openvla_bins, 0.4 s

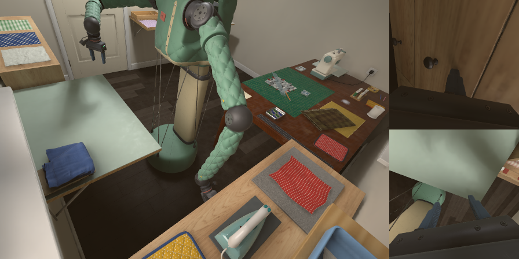R -626 -454 1269, -16 71 69, -95 -31 10, 66. L 129 487 1175, 40 91 1, 49 -21 -84, 0. Base. Camera 1663, 16 -71 -69

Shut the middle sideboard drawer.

128 128 128 128 128 128 152 123 123 131 130 128 129 0 128 128 128
